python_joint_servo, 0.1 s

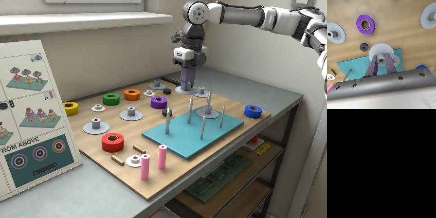R joints 61 100 -83 114 102 -92 54, 684 -23 108, 0 0 -100, -1 -100 0, 22. Torso joints 563. Base. Camera 185 676 404, 59 -70 -41, -74 -67 7
arm.servo_j([1.063, 1.751, -1.455, 1.988, 1.776, -1.603, 0.951])
arm.gripper.move(0.022)
torso.move(0.563)
base.move(0.000, 0.000, 0.000)

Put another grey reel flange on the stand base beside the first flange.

arm.servo_j([1.051, 1.796, -1.405, 2.075, 1.846, -1.605, 1.060])
arm.gripper.move(0.012)
